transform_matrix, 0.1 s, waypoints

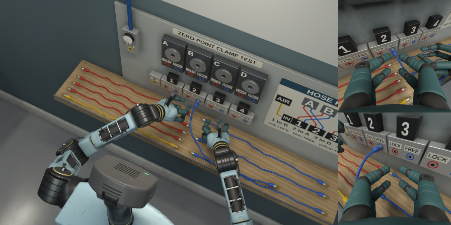R 613 -69 109, 77 49 -41, 54 -84 0, 17, tips 19 -17 131, 19 16 131, -19 17 131, -19 -17 131. L 598 59 175, 76 -37 -54, -43 -90 0, 16, tips 19 17 131, 19 -16 131, -19 -16 131, -19 17 131. Base. Camera -235 -261 1559, 48 22 -85, 44 -90 2
right matrix: 0.344 0.536 0.771 0.613 0.224 -0.844 0.487 -0.069 0.912 0.005 -0.410 0.109; gripper: 0.017; thumb: 0.019 -0.017 0.131; index: 0.019 0.016 0.131; middle: -0.019 0.017 0.131; ring: -0.019 -0.017 0.131
left matrix: 0.485 -0.432 0.760 0.598 -0.230 -0.902 -0.366 0.059 0.844 0.003 -0.537 0.175; gripper: 0.016; thumb: 0.019 0.017 0.131; index: 0.019 -0.016 0.131; middle: -0.019 -0.016 0.131; ring: -0.019 0.017 0.131
base: 0.000 0.000 0.000

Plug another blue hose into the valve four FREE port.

right matrix: 0.308 0.655 0.690 0.611 0.264 -0.755 0.600 -0.099 0.914 -0.003 -0.405 0.077; index: 0.019 0.017 0.131; middle: -0.019 0.017 0.130
left matrix: 0.476 -0.427 0.769 0.598 -0.227 -0.904 -0.361 0.056 0.850 -0.002 -0.527 0.174; gripper: 0.017; thumb: 0.019 0.017 0.132; index: 0.019 -0.017 0.131; middle: -0.019 -0.017 0.131
